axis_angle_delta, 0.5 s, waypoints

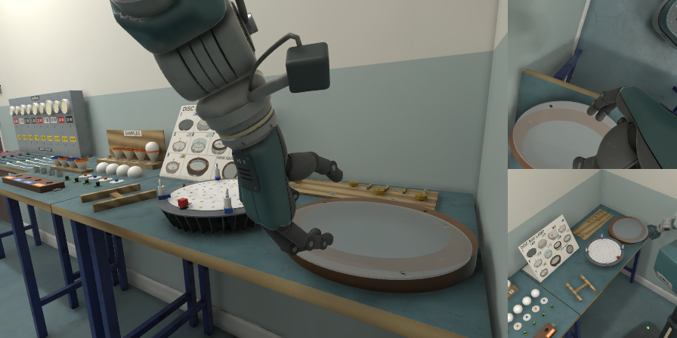R 542 -350 128, 92 -1 -38, -38 0 -92, 60, tips 14 9 125, 24 85 126, 6 84 125, -10 40 66, -22 39 59. Base. Camera 268 -568 249, 60 78 -21, 79 -62 -5

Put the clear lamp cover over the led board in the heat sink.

position: -0.2 -2.2 -6.4; rotation: -0.31 0.30 -0.90 1.1; thumb: 0.0 0.0 0.0; index: 0.0 0.1 0.0; middle: 0.0 0.0 0.0; ring: 0.0 -0.1 -0.1; little: 0.0 0.0 0.0
base: -0.1 0.0 0.0
